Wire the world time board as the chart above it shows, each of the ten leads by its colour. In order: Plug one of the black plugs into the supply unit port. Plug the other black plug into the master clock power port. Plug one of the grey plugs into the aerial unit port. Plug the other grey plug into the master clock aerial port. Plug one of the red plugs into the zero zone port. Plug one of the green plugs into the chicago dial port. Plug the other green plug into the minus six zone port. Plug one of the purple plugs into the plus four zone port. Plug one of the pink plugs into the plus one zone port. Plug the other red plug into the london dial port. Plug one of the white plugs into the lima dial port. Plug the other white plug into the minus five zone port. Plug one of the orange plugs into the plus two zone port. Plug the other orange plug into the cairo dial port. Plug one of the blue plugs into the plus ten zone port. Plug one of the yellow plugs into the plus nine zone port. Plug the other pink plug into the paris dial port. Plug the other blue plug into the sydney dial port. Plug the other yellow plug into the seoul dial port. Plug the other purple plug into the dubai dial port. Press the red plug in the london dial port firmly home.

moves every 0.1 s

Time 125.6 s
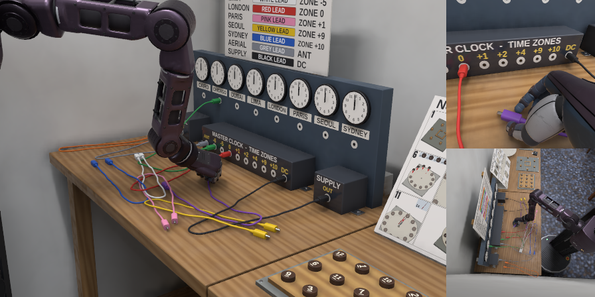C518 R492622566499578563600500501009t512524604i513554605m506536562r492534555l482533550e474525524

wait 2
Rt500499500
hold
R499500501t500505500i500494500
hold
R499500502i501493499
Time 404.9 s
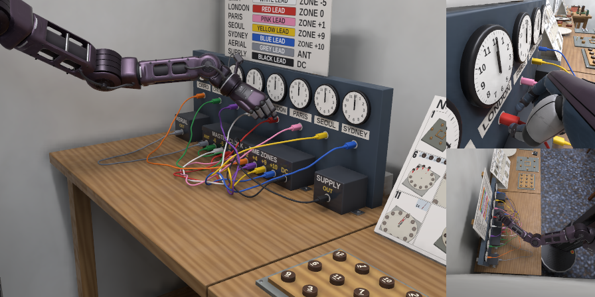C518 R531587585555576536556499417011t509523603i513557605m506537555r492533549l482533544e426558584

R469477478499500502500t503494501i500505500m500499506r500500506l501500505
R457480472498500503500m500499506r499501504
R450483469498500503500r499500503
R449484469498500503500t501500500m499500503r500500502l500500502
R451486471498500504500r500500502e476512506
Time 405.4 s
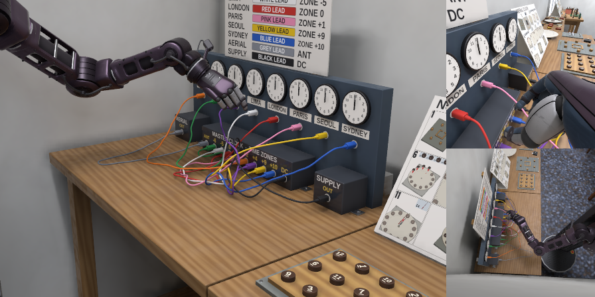C518 R509577571551579534556499417016t512519604i513560605m505536561r492533554l482533549e412564592

R455487474498500504500
R463489479498500503500e485501508
R471492484498500502500e489493512
R483496491499500502500
hold
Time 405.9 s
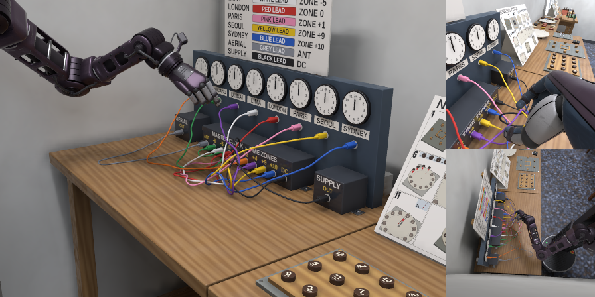C518 R494573563548582532556500417016t512519604i513560605m505536562r492534555l482533550e404564596

hold
hold
hold
hold
hold
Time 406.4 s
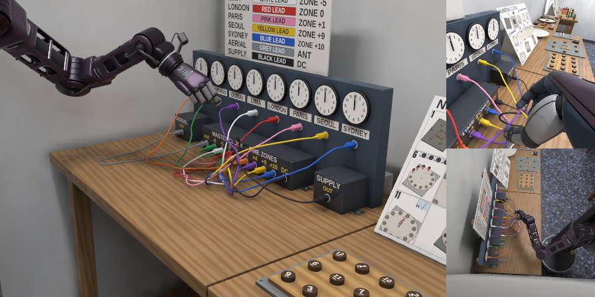C518 R495573562548582532556500417016t512519604i513560605m505536562r492534555l482533550e404564596

R499500499
hold
hold
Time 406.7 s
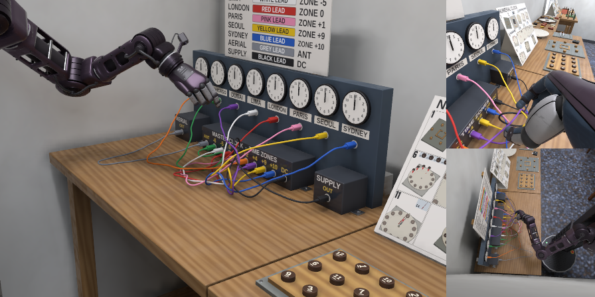C518 R495573562548582532556500417016t512519604i513560605m505536562r492534555l482533550e404564596

hold
hold
hold
hold
hold
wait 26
done
